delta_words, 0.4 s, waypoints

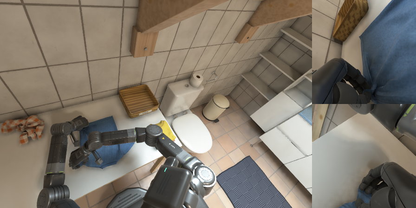R -205 973 275, 3 100 2, -85 4 -53, 17, tips 16 34 122, 21 66 124, 4 67 125, -13 66 122, -28 67 109. L -262 965 501, -19 94 27, -69 6 -72, 0, tips 15 -41 123, 20 -56 125, 4 -54 125, -12 -50 122, -27 -52 110. Base. Camera 994, 18 76 62, 97 -23 0

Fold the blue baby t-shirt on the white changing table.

R left 1 down 7 near 1 tipnear 3 tipleft 5 close 5t499501500i500497500m500497500r500497500l500497500 L left 3 away 3 tipaway 1 open 1t501492497i500507498m500501499r500500500l500500500
